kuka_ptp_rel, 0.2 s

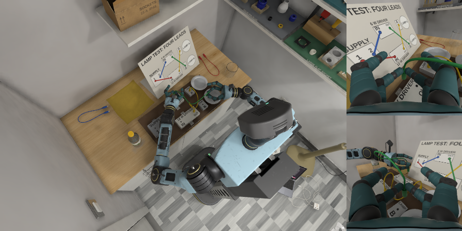R joints -35 25 11 126 116 -44 1, 400 -172 181, 65 76 1, 76 -65 1, 66, tips 19 -41 131, 19 41 131, -19 9 127, -19 -9 127. L joints 26 29 -50 99 48 -17 73, 553 -29 148, 62 -75 -22, -78 -61 -12, 67, tips 19 41 131, 19 -42 131, -19 -9 127, -19 9 126. Torso joints 826. Base. Camera 104 354 1260, 27 -23 -94, -63 -77 0

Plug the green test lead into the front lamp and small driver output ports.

R: PTP_REL {A1 -0.49, A2 0.32, A3 -7.39, A4 0.23, A5 -9.10, A6 10.24, A7 5.02}
R: GRIP(66.6)
L: PTP_REL {A1 -3.05, A2 -2.73, A3 1.12, A4 -0.67, A5 -0.89, A6 0.70, A7 1.78}
L: GRIP(66.6)
